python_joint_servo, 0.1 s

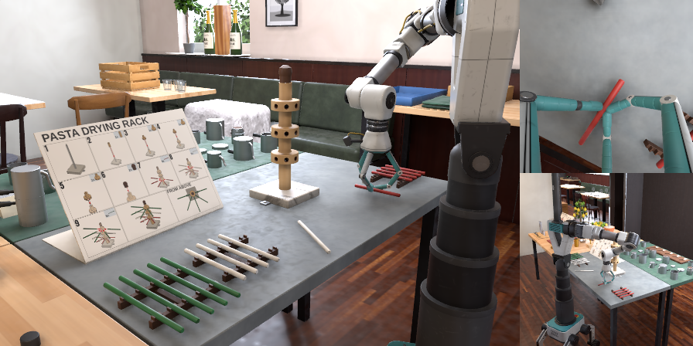R joints 80 82 -123 133 -126 60 -9, 217 -306 -3, 0 0 -100, -35 -94 0, 5, tips 0 -13 166, 4 4 167, -5 4 166. Torso joints 368. Base. Camera 172 1029 470, 27 -92 -29, -96 -28 -1
arm.servo_j([1.391, 1.435, -2.145, 2.314, -2.191, 1.051, -0.152])
arm.gripper.move(0.005)
arm.move_thumb(0.000, -0.013, 0.166)
arm.move_index(0.004, 0.004, 0.167)
arm.move_middle(-0.005, 0.004, 0.166)
torso.move(0.368)
base.move(0.000, 0.000, 0.000)

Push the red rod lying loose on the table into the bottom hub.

arm.servo_j([1.447, 1.366, -2.069, 2.373, -2.097, 1.167, -0.084])
arm.gripper.move(0.000)
arm.move_thumb(0.000, -0.007, 0.163)
arm.move_index(-0.004, -0.002, 0.161)
arm.move_middle(0.001, 0.000, 0.161)
